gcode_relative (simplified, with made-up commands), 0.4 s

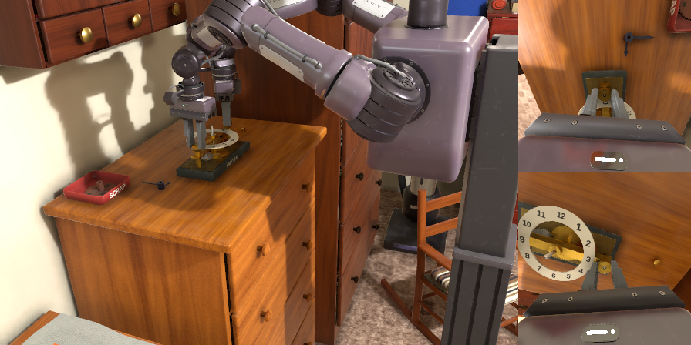R 597 -129 92, 0 0 -100, 47 -88 0, 23. L 583 47 91, 0 0 -100, 100 -5 0, 23. Base. Camera -125 1020 574, 43 -79 -43, -89 -46 -4

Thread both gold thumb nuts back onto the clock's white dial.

T1 G91 G1 X-0.6 Y0.1 Z-0.3 A0.0 B0.0 C-28.5 S9.8
T2 G91 G1 X0.2 Y-0.1 Z-0.3 A-0.1 B0.0 C-28.6 S9.5
